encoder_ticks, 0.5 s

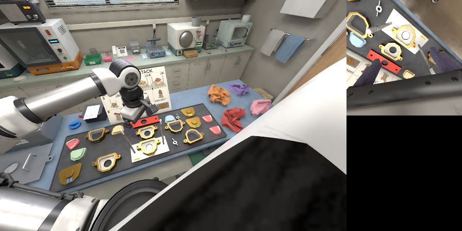R joints -54 109 72 131 64 90 63, 554 -100 224, 0 0 -100, -58 81 0, 110. Torso joints 671. Base. Camera 235 -44 611, 55 -37 -75, -56 -83 0
1438,3287,2864,3542,2774,3077,2770,110,671,0,0,2048

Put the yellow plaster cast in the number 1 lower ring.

1425,3271,2867,3366,2799,3158,2947,70,671,0,0,2048
